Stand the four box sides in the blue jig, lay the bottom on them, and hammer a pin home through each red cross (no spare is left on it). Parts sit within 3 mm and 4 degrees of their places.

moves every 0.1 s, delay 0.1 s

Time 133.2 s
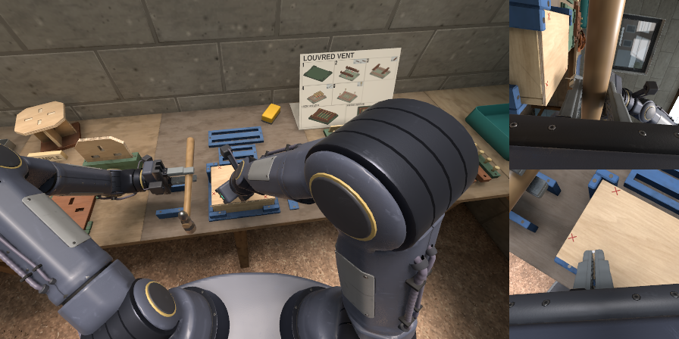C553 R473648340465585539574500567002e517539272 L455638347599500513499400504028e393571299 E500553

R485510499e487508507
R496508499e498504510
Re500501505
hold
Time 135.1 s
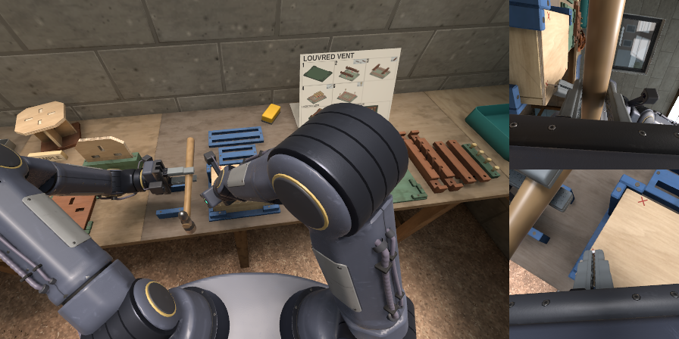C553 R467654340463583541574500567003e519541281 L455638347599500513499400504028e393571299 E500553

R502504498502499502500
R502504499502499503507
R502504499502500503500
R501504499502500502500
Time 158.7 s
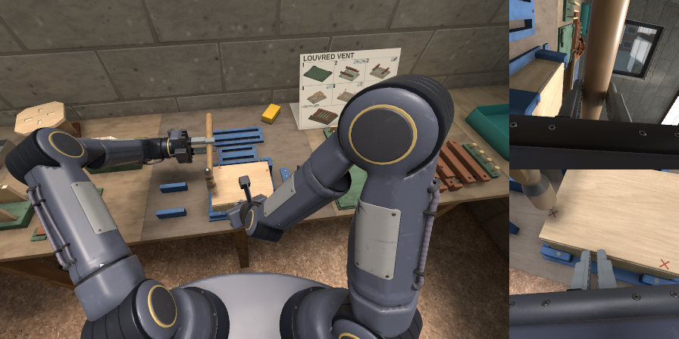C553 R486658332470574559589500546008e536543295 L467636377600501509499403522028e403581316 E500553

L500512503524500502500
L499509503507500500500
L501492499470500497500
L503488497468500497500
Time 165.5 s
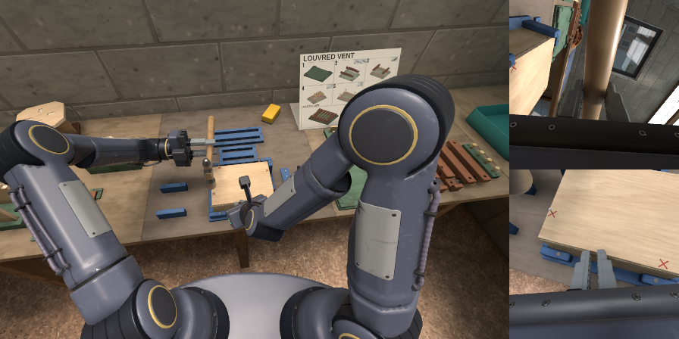C553 R486658333470574560589500546008e536543296 L469627367600501505499406533026e404570310 E500553

hold
L500499500
L501498499500500500500
L502500500502500500500
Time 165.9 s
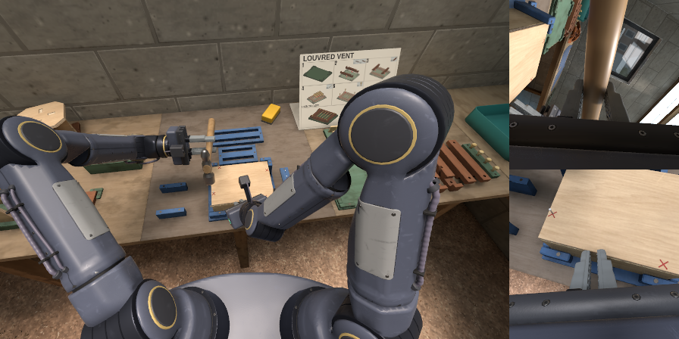C553 R486658333470574560589500546008e536543295 L469627367600500505499406535025e404570310 E500553

L503503502506500500500
L505507505511500501500
L507509507514500501500
L508511508516499501500
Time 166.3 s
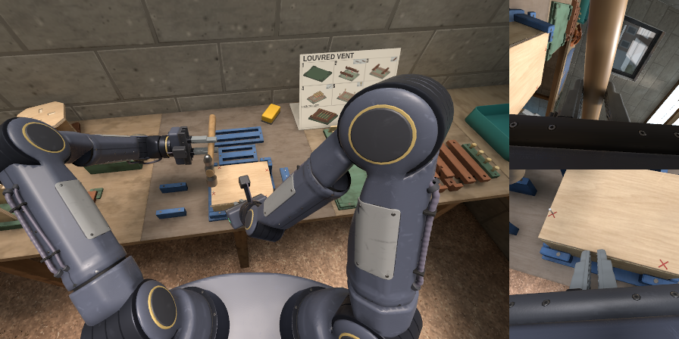C553 R486658333470574560589500546008e536543295 L471630369600501505500402519025e404573312 E500553

L506511507514499500500
L504515505510500500500
L503519502503500500500
L502521500
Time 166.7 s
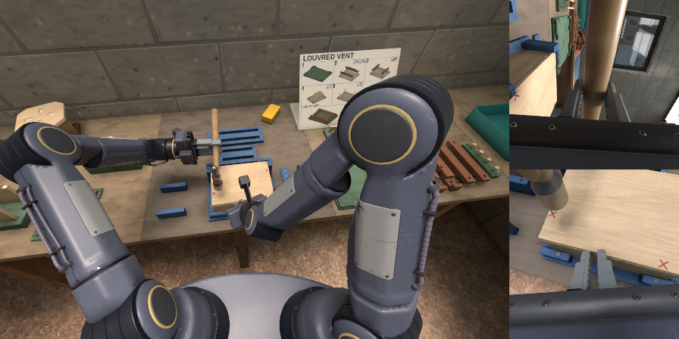C553 R486658333470574560589500546008e536543295 L473637371600500506500400503025e403579315 E500553

L501520499499500500500
L501514499e503510507
L501509499500500500510
L501503499500500500507
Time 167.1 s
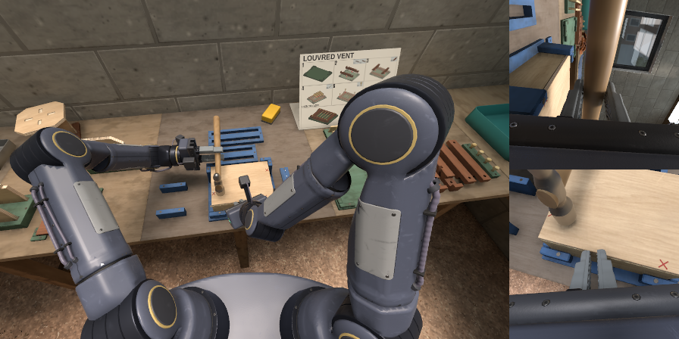C553 R486657333470574560589500546008e536543295 L473643372600500506500400502025e404584318 E500553

hold
hold
hold
hold
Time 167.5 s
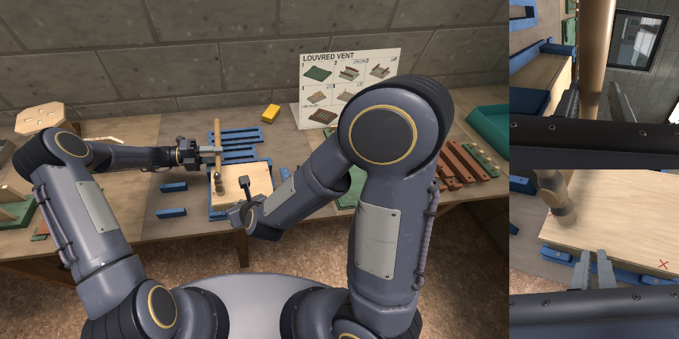C553 R486657333470574560589500546008e536543295 L473644372600500506500400503033e404584318 E500553

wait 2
L501499498
L501499493501499500500
L501499486501498500500
L501499481501498500500
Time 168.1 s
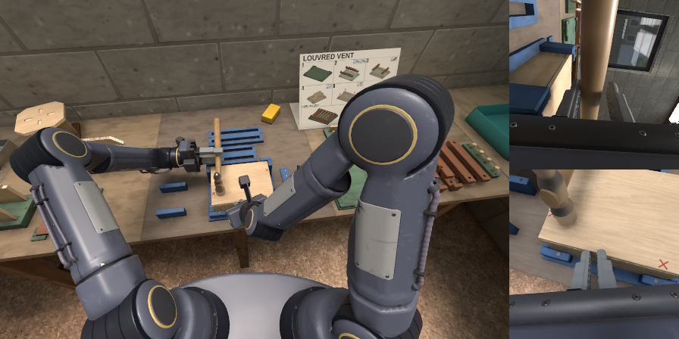C553 R486657333470574560589500546008e536543295 L473644369600500507500400502033e403583317 E500553

L501499479501498500500
L502499478501498500500
L502498479502498500500
L502499480501498500500
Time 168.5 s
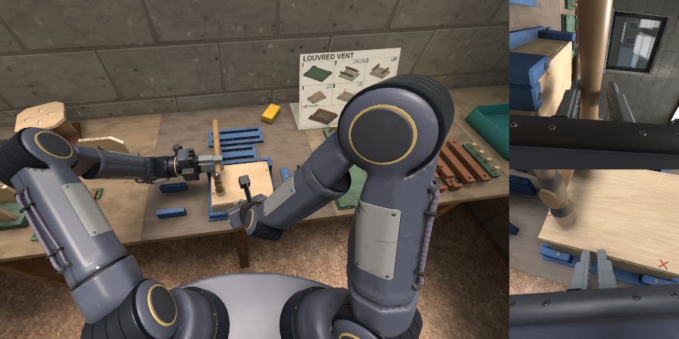C553 R486657333470574560589500546008e536543295 L473644361599500511500400500033e400579313 E500553

L501498483501498500500
L501499490
hold
hold
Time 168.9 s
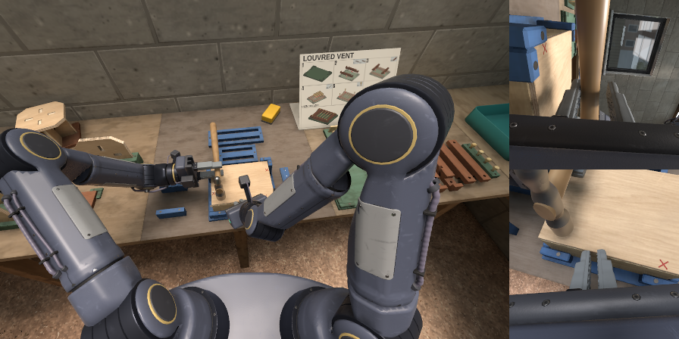C553 R486657333470574560589500546008e536543295 L474644356599500513500400500033e398577311 E500553

L501499499500500500467
hold
hold
hold
hold
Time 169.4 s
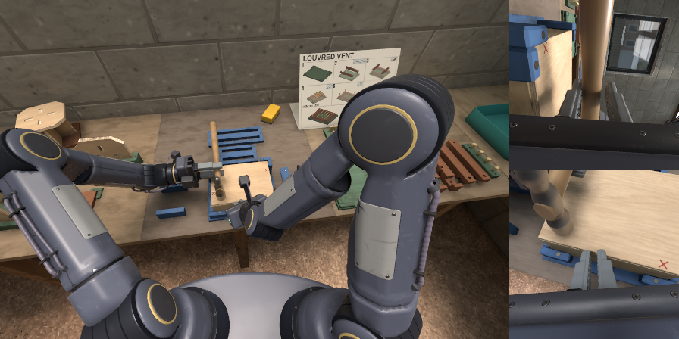C553 R486657333470574560589500546008e536543295 L474644356599500513500400500022e398577311 E500553

hold
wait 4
L500498499
L500493499
L501488499
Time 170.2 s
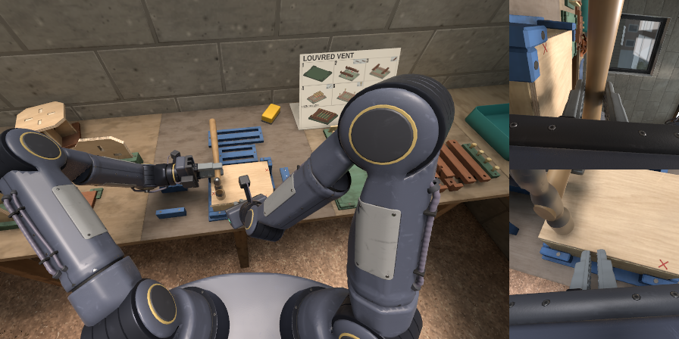C553 R486657333470574560589500546008e536543295 L473643356599500513500400499022e398577310 E500553

L501480499
L501475499
L501476499
L501483499
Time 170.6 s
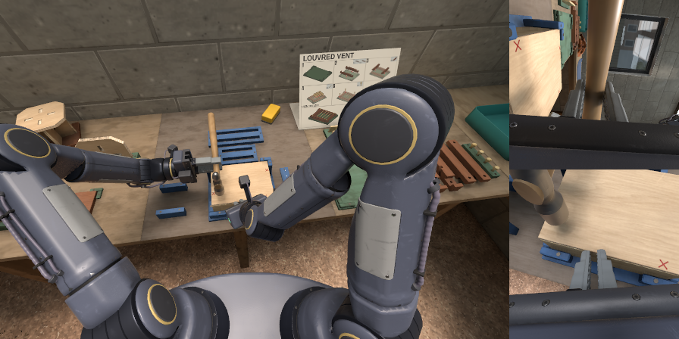C553 R486657333470574560589500546008e536543295 L474635356599500513500400500022e399570306 E500553

L501491499
L501496499
hold
hold
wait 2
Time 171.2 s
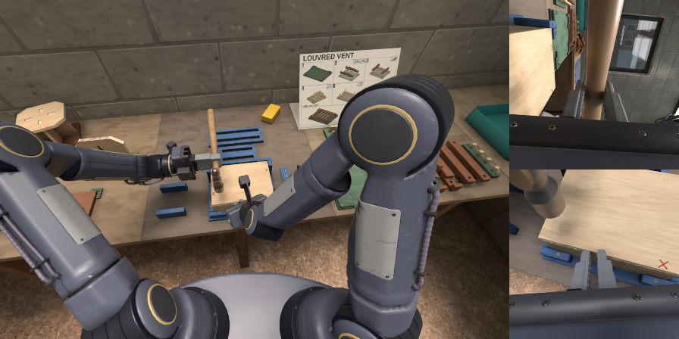C553 R486657333470574560589500546008e536543295 L474633356599500513500400499022e400569305 E500553

L500499500
hold
L500499499
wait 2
L501486488490500499500
L501473477481499499500
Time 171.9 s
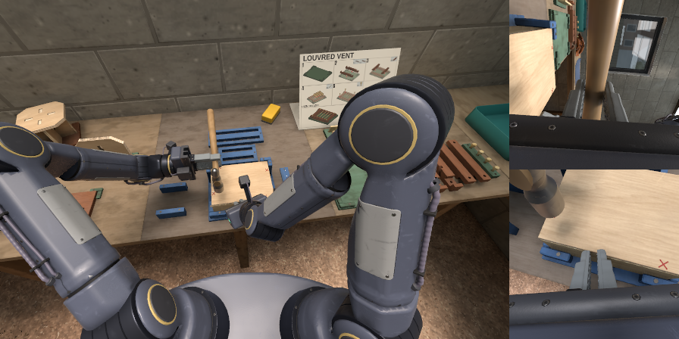C553 R486657333470574560589500546008e536542295 L473632356599500513500400501022e400567304 E500553

L501467471477499499500
L499476477481500499500
L491516508501501501500
L482561542524501504500
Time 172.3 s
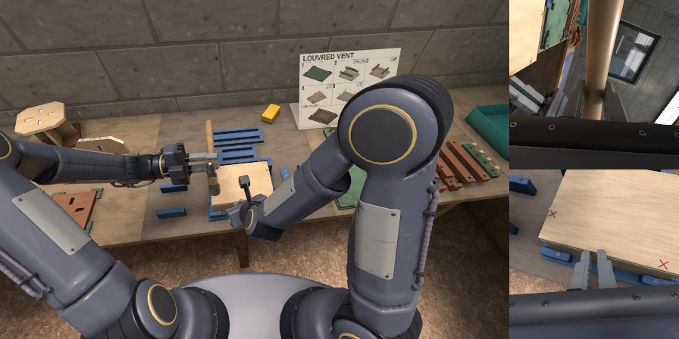C553 R486657333470574560589500546008e536543296 L473622347599503513499404528022e401559297 E500553

L477582557534501504500
L492530520512499501500e489533517
L512458470482498498500e486469461
L523418441470499498500e485439426
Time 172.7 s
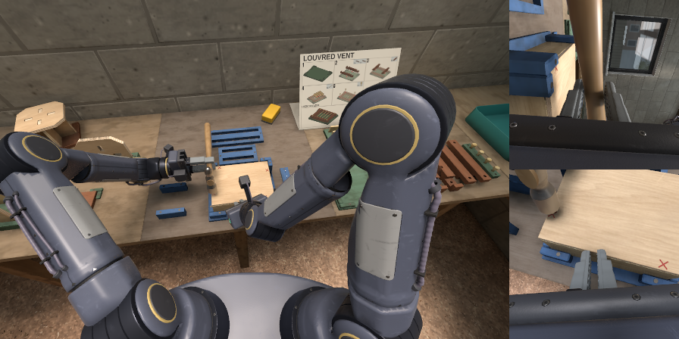C553 R487658332470575559589500546008e536542294 L468641359599502513501400505023e395573303 E500553

L511463472487500500500e488478463
L492535523515501503500e487539521
L479579557532501504500
L489542529517501502500e489547524
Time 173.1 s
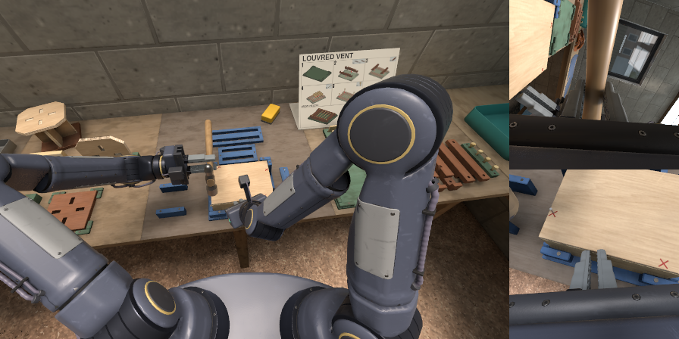C553 R486657333470574560589500546008e536542295 L468636357599503513502400508022e389581304 E500553

L509468477487499498500e486484471
L522420443470498498500e483447431
L515449462481499499500e483478452
L496521512510501502500e485535507
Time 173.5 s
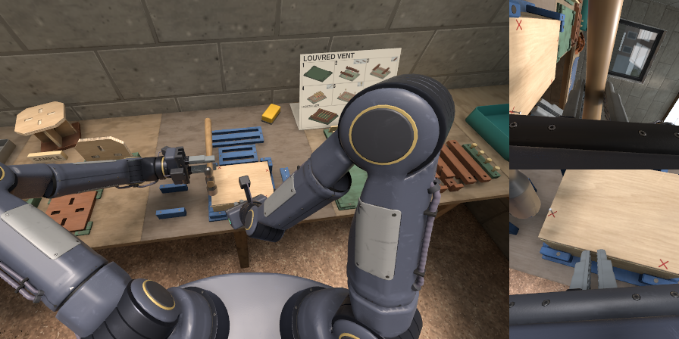C553 R486657333470574560589500546008e536543295 L472624348599503514499403525022e383573288 E500553

L480570551529502503500e492572545
L485559541524501503500e500555537
L504494495497499500500e496500493
L518436454475498498500e486460450
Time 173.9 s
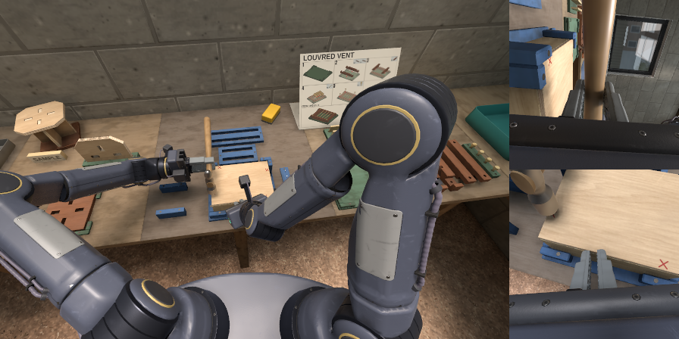C553 R486657332470575559589500546008e537542294 L467644361599502513502400500025e380591297 E500553

L520430450474499497500e486462445
L502494495499500501500e489515489
L484559542525501504500
L481573551529501504500
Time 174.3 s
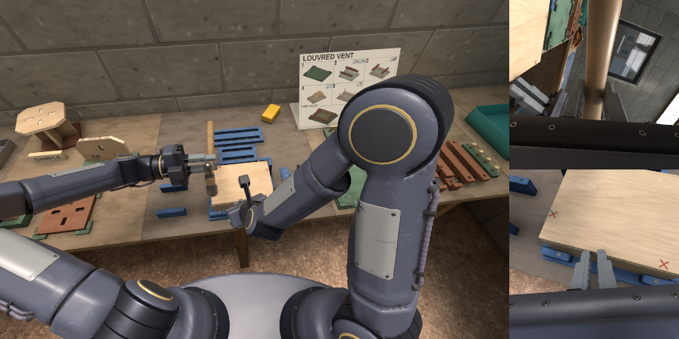C553 R486657333470574560589500546008e536543296 L470631353599504513502401515022e375595292 E500553

L499510506503500500500
L516443459476498498500e496447466
L521426446472498498500e498434455
L504488489496500501500e498494491
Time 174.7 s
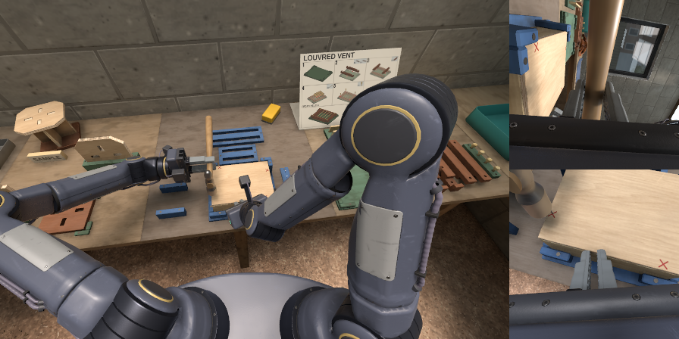C553 R486657333470574560589500546008e536543295 L471628351599502513500402520022e375586284 E500553

L485557541524501503500
L480575553529501503500
L498512508503500501500
L516444459477498499500
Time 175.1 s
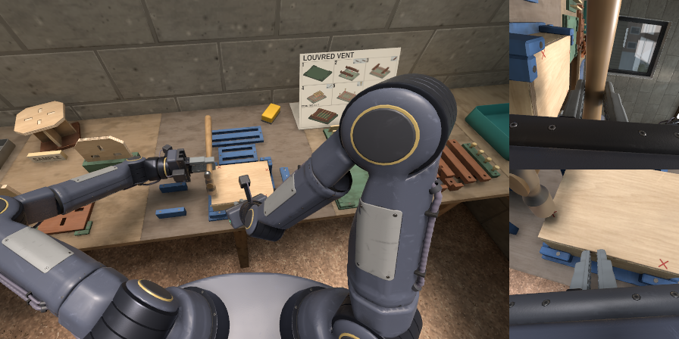C553 R487657332470575559589500546008e537542294 L467644362599501513501400499025e375604293 E500553

L521426446472498498500
L505488489495500500500
L485556540523501503500
L480575553530501504500
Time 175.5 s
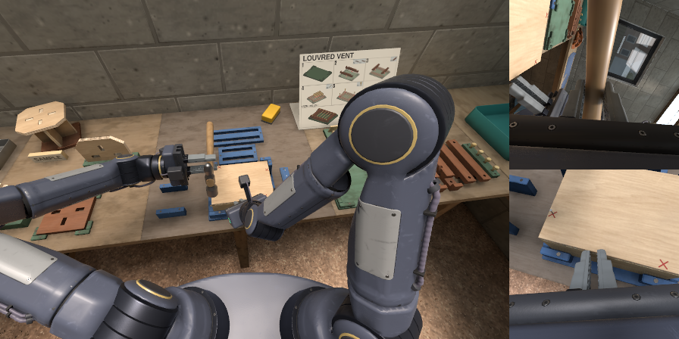C553 R486657334470574560589500546008e536543296 L470631353599503513501401516022e373597291 E500553

L498512508504500501500
L516444459477499498500
L521426446472499498500
L504489491496499501500
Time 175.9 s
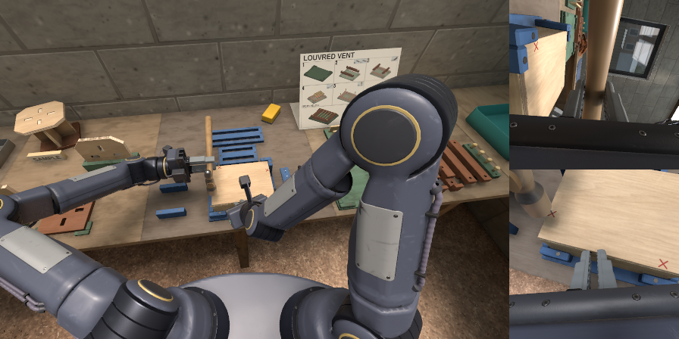C553 R486657333470574560589500545008e536543295 L471629351599502513500402519022e375587284 E500553

L485556541523500503500
L480575553529501503500
L497514508504500501500e500516507
L516444459477499499500
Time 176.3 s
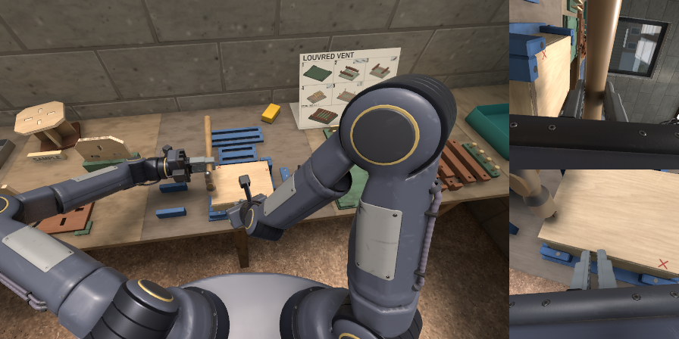C553 R487657332470575559589500546008e537542294 L467644362599501513501400499025e375604293 E500553

L521426446472499498500
L504490491496499500500
L484557541524500503500
L480576553530501504500
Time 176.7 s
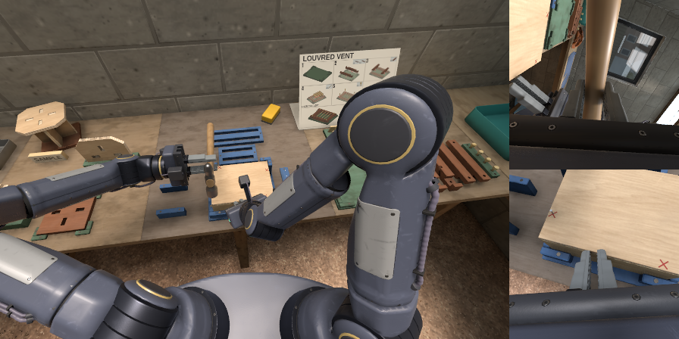C553 R486657334469574560589500546008e536543296 L470631353599503514501401516022e373598291 E500553

L499510507503500501500
L516444459477499499500
L523416440468499497500
L516446460477499498500
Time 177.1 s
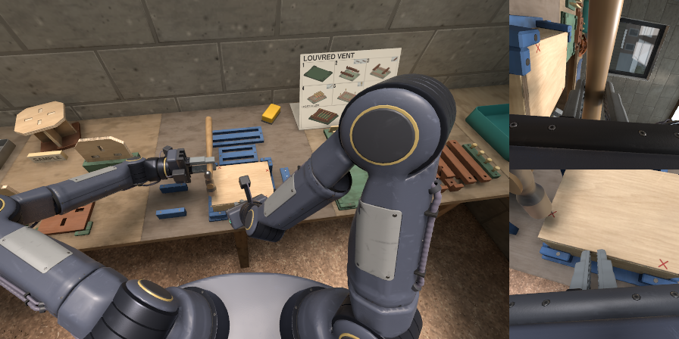C553 R486658333470574560589500546008e536543295 L471629351599502513499402520022e375586283 E500553

L506482487
hold
hold
L500499502500499499500
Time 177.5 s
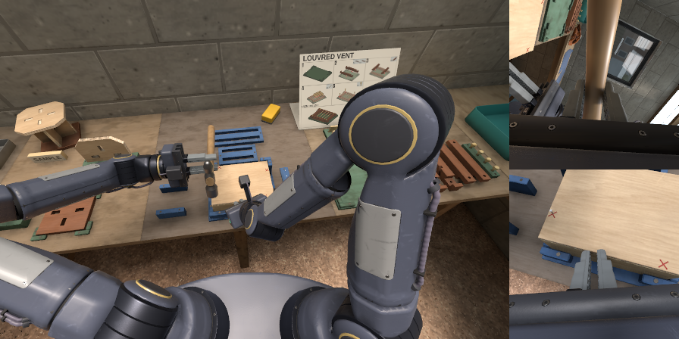C553 R486657333470574560589500546008e536543295 L473620345599503513499405532022e376581281 E500553

L497505508503497498500
L488536529517498501500
L480571552531499504500
L480580555532500505500e502583541
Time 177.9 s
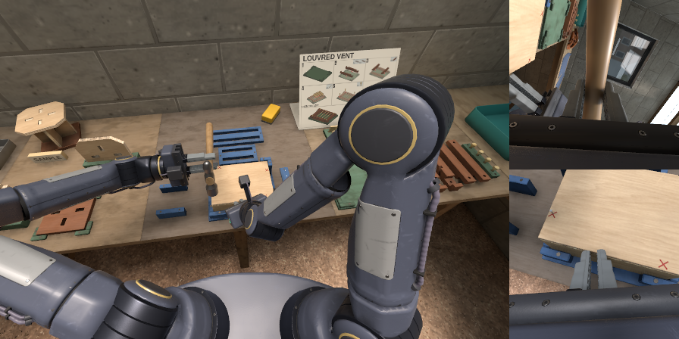C553 R486657333470574560589500546008e536543295 L470630353599501516499401516022e373598289 E500553

L497519512506499501500e500521508
L516446461477499498500e496446470
L522426445472499497500
L505488488496500501500
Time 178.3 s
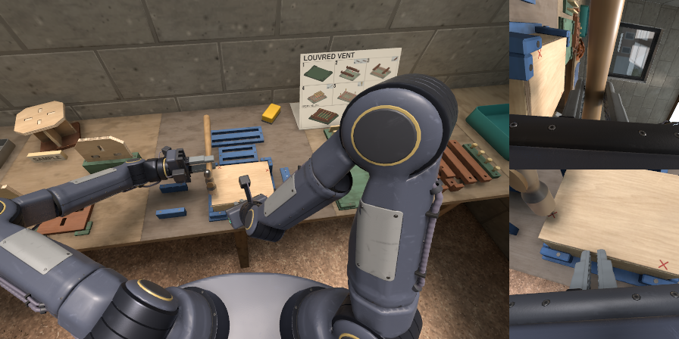C553 R486657333470574560589500546008e536543295 L470629352599500516497402518022e373590284 E500553

L484556540524500504500
L480573552529501504500
L499509506502500500500
L517442458476499498500
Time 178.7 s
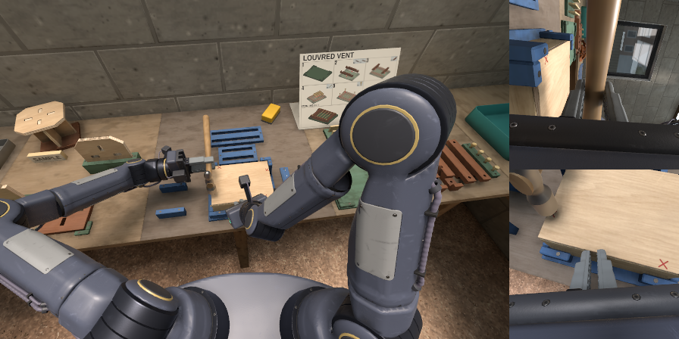C553 R487657332470575559589500546008e537542294 L466645363599499515499400498026e374606292 E500553

L521428447473499498500
L503495494498500501500
L483561544525500504500
L481572551528500505500
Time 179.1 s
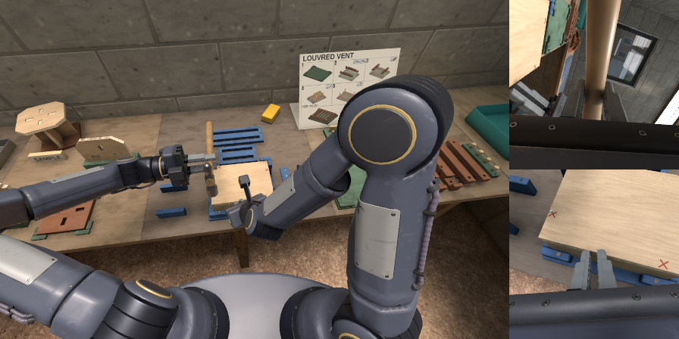C553 R486657334469574560589500546008e536543296 L469632355599501516499401513022e373600291 E500553

L500504502501500501500
L517439456476499498500
L520430448474499497500
L503495494498500501500
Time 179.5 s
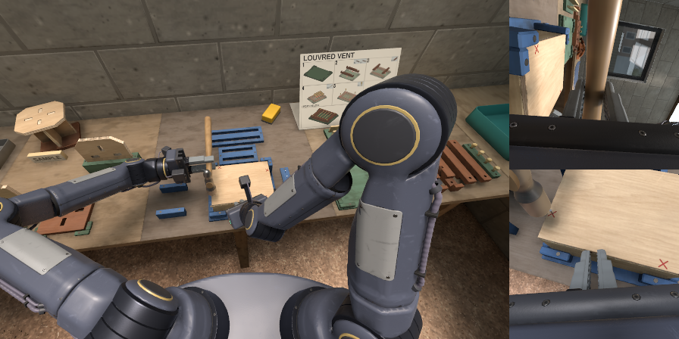C553 R486657333470574560589500546008e536543295 L471628351599501516498402520022e374588284 E500553

L483562545526500504500
L481571550528500504500
L500506503501499500500e499508501
L517440457475499498500e496440467
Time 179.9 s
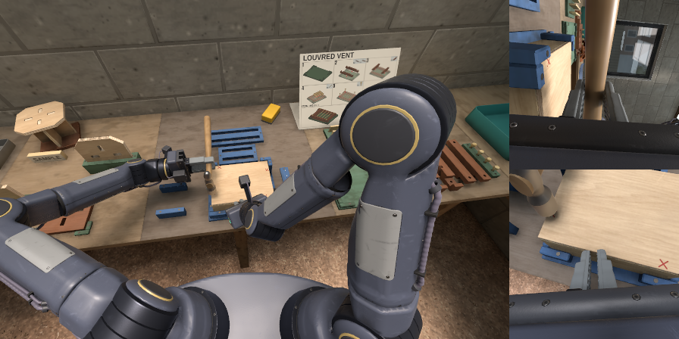C553 R487657332470575559589500546008e537542294 L467644363599499516499400498025e374605292 E500553

L520431449473500497500
L503496495499500501500
L483562545527500505500
L481572550529500505500
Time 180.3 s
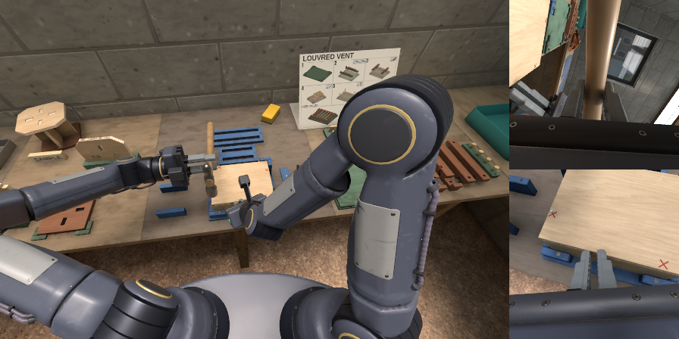C553 R486657333469574560589500546008e536543296 L469632354599501516499401513022e373601290 E500553

L500504502500500500500
L517440457475499498500
L520430449473499497500
L502498496499499501500
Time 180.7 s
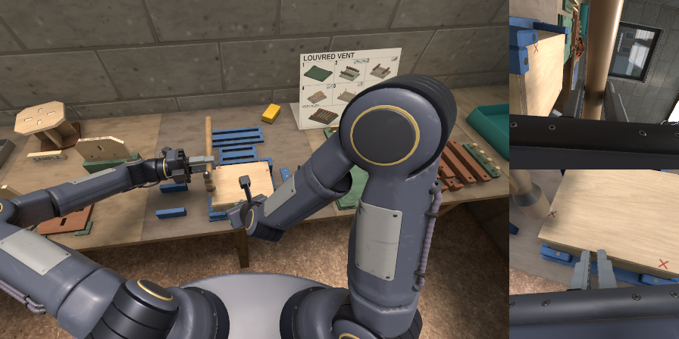C553 R486657333470574560589500546008e536543295 L471628351599501516498402520022e373589284 E500553

L483562544526500504500
L481572550529501505500
L500505503501500501500
L517440457475499498500
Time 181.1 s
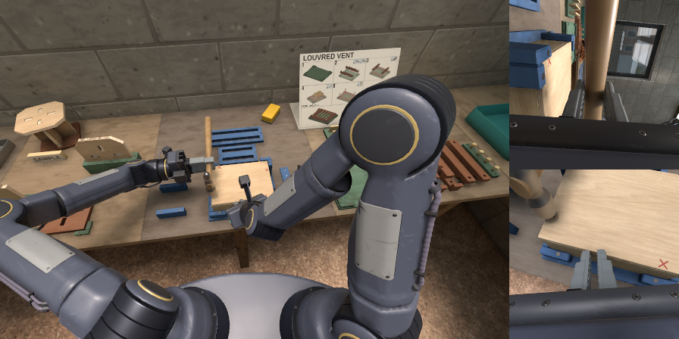C553 R487657332470575559589500546008e537542294 L467645363599499516499400498025e374605292 E500553

L520432450474499497500
L502497496499500501500e499499497
L483561544526500505500
L481571550528500505500
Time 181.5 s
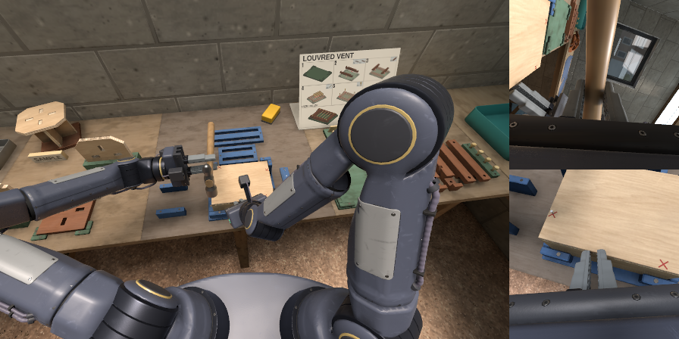C553 R486657333470574560589500546008e536543296 L469633355599501516499401513022e373601290 E500553

L501503501500500500500
L517440456476499497500
L520430448474499497500
L503495495498500501500
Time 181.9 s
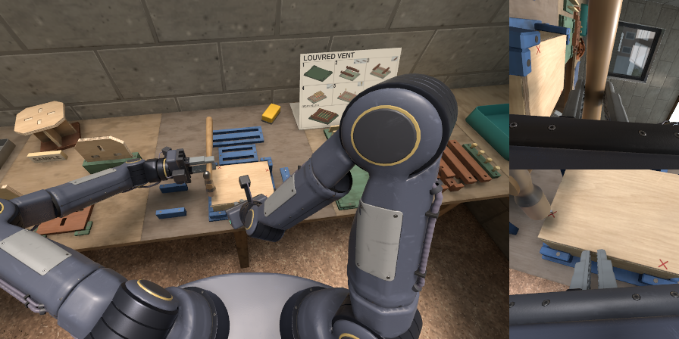C553 R486657333470574560589500546008e536542295 L471629352599500516497402519022e373590283 E500553

L483561544525500504500
L481572550528501504500
L501503501500500500500
L517439457476499498500
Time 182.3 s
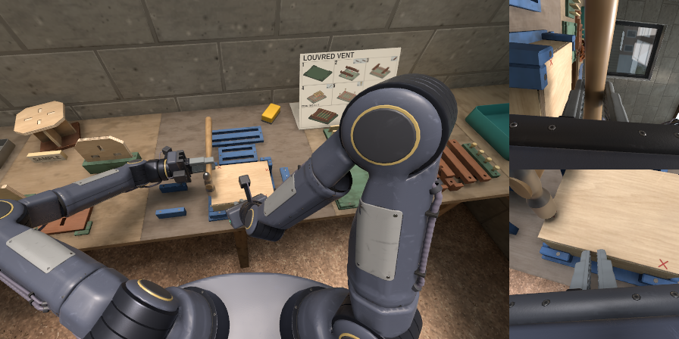C553 R487657332470575559589500546008e537542294 L467645363599499515499400499026e374606292 E500553

L523418441469499497500
L515451463480499498500
L505484488493500499500
hold
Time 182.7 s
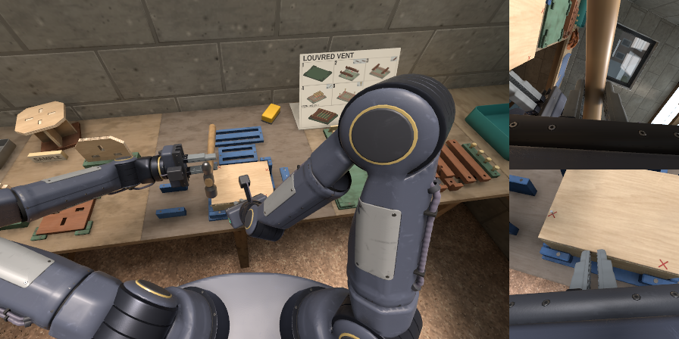C553 R486657333470574560589500546008e536542295 L473621346599502517497405531022e374583281 E500553

hold
L501498502500498499500
L499504508503496499500
L490536529516497502500
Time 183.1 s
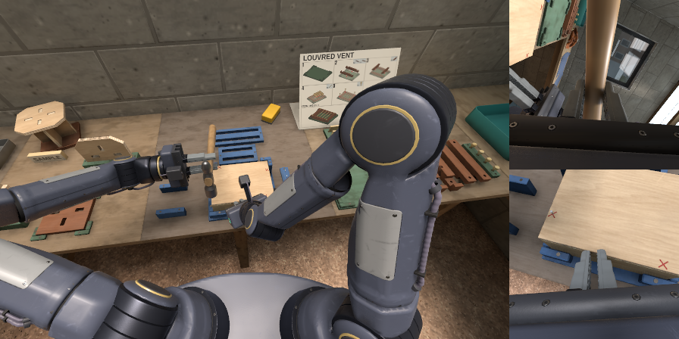C553 R486657333470574560589500546008e536542295 L473621347598501518495405530022e374585281 E500553

L480572552530499506500
L480580555531500507500
L497519512506500502500e501521509
L515449463479499497500e494452471
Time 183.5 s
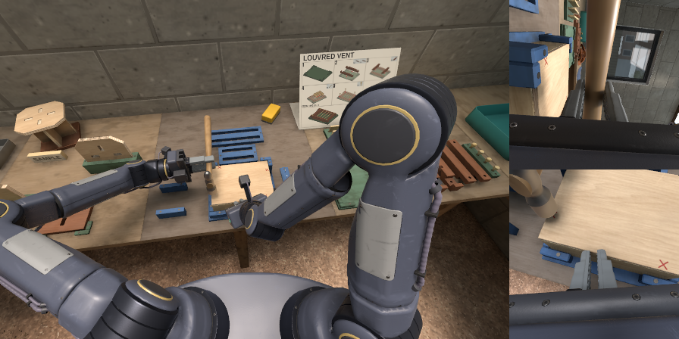C553 R486657332470575559589500546008e537542294 L466646365598499519499400497027e374608292 E500553

L522421443470499495500
L507481484493500500500
L487551535521500505500
L479577555531500506500
